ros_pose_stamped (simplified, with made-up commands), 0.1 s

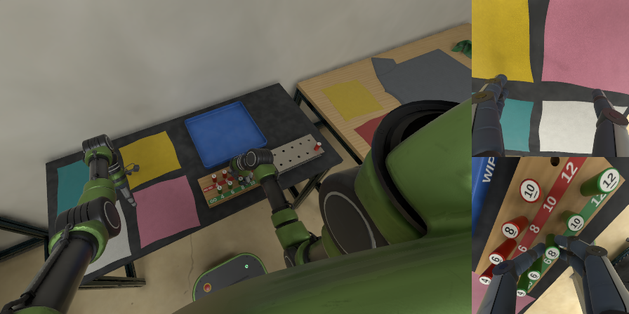R 444 -218 68, -3 0 -100, -78 -62 2, 12, tips 0 -15 145, 12 15 146, -12 14 147. L 600 221 85, 0 0 -100, -100 0 0, 126, tips 0 75 145, 12 -74 147, -12 -74 147. Base. Camera 95 -29 945, 45 -22 -86, -43 -90 0
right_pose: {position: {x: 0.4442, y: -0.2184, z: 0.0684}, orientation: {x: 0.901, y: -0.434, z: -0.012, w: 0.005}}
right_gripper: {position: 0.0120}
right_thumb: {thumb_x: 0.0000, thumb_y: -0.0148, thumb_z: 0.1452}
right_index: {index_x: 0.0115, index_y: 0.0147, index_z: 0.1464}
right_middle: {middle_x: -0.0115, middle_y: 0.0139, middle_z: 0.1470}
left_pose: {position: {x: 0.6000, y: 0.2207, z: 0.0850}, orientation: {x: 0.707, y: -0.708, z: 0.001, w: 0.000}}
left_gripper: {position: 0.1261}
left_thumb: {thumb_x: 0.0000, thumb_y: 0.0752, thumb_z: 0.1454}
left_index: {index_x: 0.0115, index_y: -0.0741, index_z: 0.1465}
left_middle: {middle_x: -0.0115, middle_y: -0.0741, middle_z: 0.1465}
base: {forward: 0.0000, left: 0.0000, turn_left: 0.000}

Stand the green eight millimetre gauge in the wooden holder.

right_pose: {position: {x: 0.4441, y: -0.2184, z: 0.0677}, orientation: {x: 0.901, y: -0.434, z: -0.015, w: 0.005}}
right_gripper: {position: 0.0003}
right_thumb: {thumb_x: 0.0000, thumb_y: -0.0053, thumb_z: 0.1417}
right_index: {index_x: 0.0115, index_y: 0.0066, index_z: 0.1433}
right_middle: {middle_x: -0.0115, middle_y: 0.0049, middle_z: 0.1434}
left_pose: {position: {x: 0.6000, y: 0.2207, z: 0.0850}, orientation: {x: 0.707, y: -0.708, z: 0.000, w: 0.000}}
